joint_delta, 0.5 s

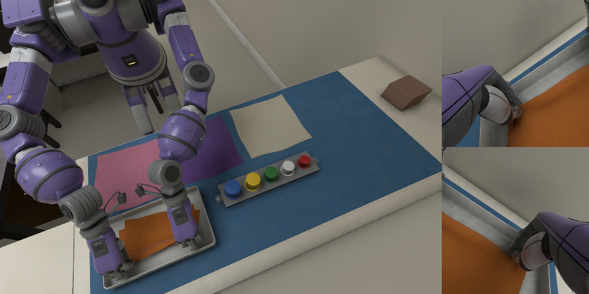R joints 100 26 -89 58 -133 43 -129, 720 -156 24, 10 1 -100, 100 0 10, 0, tips 13 53 119, 22 55 125, 4 59 124, -13 55 122. L joints 95 7 -76 48 32 -53 54, 718 23 24, 10 1 -99, -99 -1 -10, 0, tips 16 -47 122, 20 -60 126, 4 -60 123, -13 -55 122. Torso joints 411. Base. Camera 869 133 674, -53 11 -84, 34 94 -9

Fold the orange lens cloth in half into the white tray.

R500500500501500500500524t502474505i500511501m500507501r500511499 L500500500500500500500524t499521502i500494499m500494502r500489500 B500500500
